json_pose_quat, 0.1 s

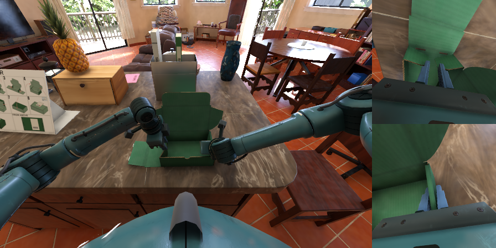R 493 -107 27, 68 2 -73, 3 -100 0, 14. L 469 89 64, 18 -18 -97, 98 6 17, 22. Base. Head 0 43. Camera 107 0 512, 73 0 -68, 0 -100 0
{"right": {"position": [0.493, -0.107, 0.027], "rotation": [0.005, -0.931, -0.011, -0.364], "gripper": 0.014}, "left": {"position": [0.469, 0.089, 0.064], "rotation": [0.126, 0.684, 0.719, -0.004], "gripper": 0.022}, "base": [0.000, 0.000, 0.000], "head": [-0.001, 0.752]}

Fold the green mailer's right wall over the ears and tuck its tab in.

{"right": {"position": [0.494, -0.110, 0.008], "rotation": [0.004, -0.934, -0.013, -0.357], "gripper": 0.024}, "left": {"position": [0.469, 0.090, 0.052], "rotation": [0.115, 0.685, 0.719, -0.004], "gripper": 0.023}, "head": [0.001, 0.751]}
